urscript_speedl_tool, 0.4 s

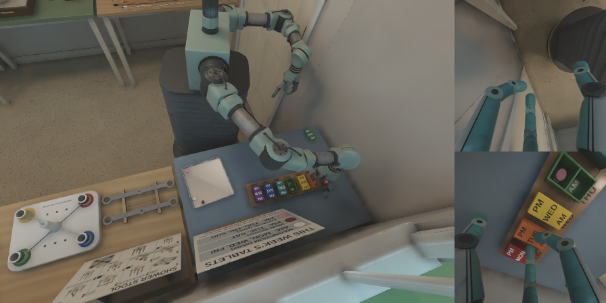R 492 890 342, 0 100 0, -26 0 96, 61, tips 0 -84 146, 13 7 147, -13 8 147. L 399 860 860, 0 100 0, -88 0 -47, 61, tips 0 85 146, 13 -8 146, -14 -7 146. Base. Camera 959, 7 88 47, 100 -7 0

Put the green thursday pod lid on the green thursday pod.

speedl(in_tool([-0.005, 0.013, 0.000, 0.00, 0.00, 0.00]), a=5) # right
rq_move(146) # right
set_thumb([0.000, 0.000, 0.000]) # right
set_index([0.000, 0.000, 0.000]) # right
set_middle([0.000, 0.000, 0.000]) # right
speedl(in_tool([0.000, 0.000, 0.000, 0.00, 0.00, 0.00]), a=5) # left
rq_move(145) # left
set_thumb([0.000, 0.000, 0.000]) # left
set_index([0.000, 0.000, 0.000]) # left
set_middle([0.000, 0.000, 0.000]) # left
set_base([0.000, 0.000, 0.000])
